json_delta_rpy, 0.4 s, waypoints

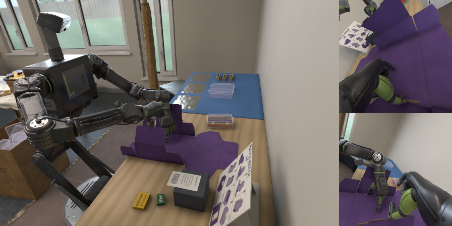R 538 -16 180, 3 49 -87, 41 79 46, 33, tips 15 13 109, 16 79 109, 6 44 74, -10 40 66, -22 39 60. L 530 78 16, 0 0 -100, -46 89 0, 57, tips 15 2 124, 15 -96 125, 6 -44 73, -10 -40 65, -22 -39 59. Base. Camera 904 -820 658, -31 83 -46, 95 31 -8

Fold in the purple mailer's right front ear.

{"right": {"position": {"x": -54.9, "y": -38.7, "z": 5.4}, "rotation": {"roll": -10.5, "pitch": -0.8, "yaw": 2.3}, "grip": 0.26, "thumb": {"thumb_x": 0.8, "thumb_y": 8.2, "thumb_z": -2.5}, "index": {"index_x": 1.3, "index_y": -5.8, "index_z": -2.5}, "middle": {"middle_x": 0.0, "middle_y": 0.0, "middle_z": -1.1}, "ring": {"ring_x": 0.0, "ring_y": 0.0, "ring_z": -2.0}, "little": {"little_x": 1.0, "little_y": 0.0, "little_z": -2.0}}, "left": {"position": {"x": 1.8, "y": -19.5, "z": 5.2}, "rotation": {"roll": 0.4, "pitch": 0.1, "yaw": 11.1}, "grip": 0.61, "thumb": {"thumb_x": 0.0, "thumb_y": 0.9, "thumb_z": 0.0}, "index": {"index_x": 0.0, "index_y": -0.6, "index_z": 0.1}, "middle": {"middle_x": 0.0, "middle_y": 0.0, "middle_z": 0.6}, "ring": {"ring_x": 0.0, "ring_y": 0.0, "ring_z": 0.1}, "little": {"little_x": 0.2, "little_y": 0.0, "little_z": 0.0}}, "base": {"forward": 0.0, "left": 0.1, "turn_left": 0.0}}
